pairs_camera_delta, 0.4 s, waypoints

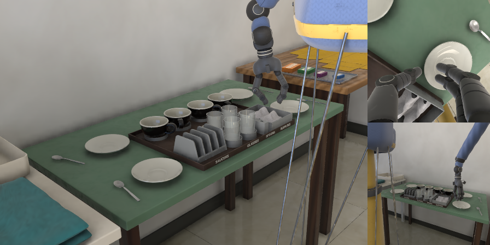R 360 -98 1725, 22 91 34, 97 -17 -18, 32, tips 0 -28 177, 15 27 178, -15 26 178. Base. Camera 618, -5 -93 -37

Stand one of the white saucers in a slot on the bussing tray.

position x=+7 y=+25 z=+11 rotation rx=-0.2 ry=+0.2 rz=-0.5 grip=-1 thumb thumb_x=+0 thumb_y=+0 thumb_z=+0 index index_x=+0 index_y=+0 index_z=+0 middle middle_x=+0 middle_y=+0 middle_z=+0 | base forward=+0 left=+0 turn_left=+0.0
